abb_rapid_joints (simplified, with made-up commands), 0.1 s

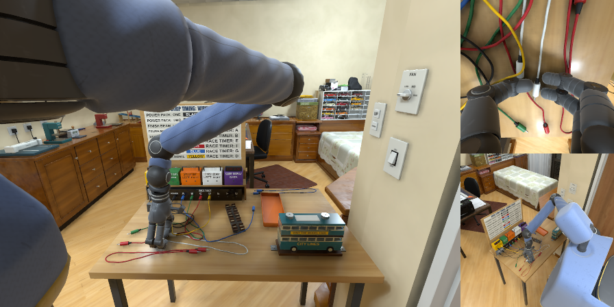R joints 87 43 -120 123 -59 -19 -5, 543 -193 5, 1 7 -100, -98 18 0, 13, tips 0 -19 159, 15 17 160, -15 17 160. Torso joints 793. Base. Camera -122 -425 556, 95 -4 -31, -5 -100 -2
MoveAbsJ [86.5,43.3,-120.1,123.2,-59.3,-19.3,-5.1], v10, fine, tool0;
g_MoveTo 13.4;
Set_thumb [0.0,-18.6,158.8];
Set_index [15.2,17.4,160.2];
Set_middle [-15.2,17.1,160.2];
Set_torso [792.9];
Set_base [0.0,0.0,0.0];

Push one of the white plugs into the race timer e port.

MoveAbsJ [86.5,43.1,-120.1,123.2,-59.3,-19.3,-5.0], v10, fine, tool0;
g_MoveTo 3.4;
Set_thumb [0.0,-13.7,158.8];
Set_index [15.2,12.5,160.2];
Set_middle [-15.2,12.2,160.2];
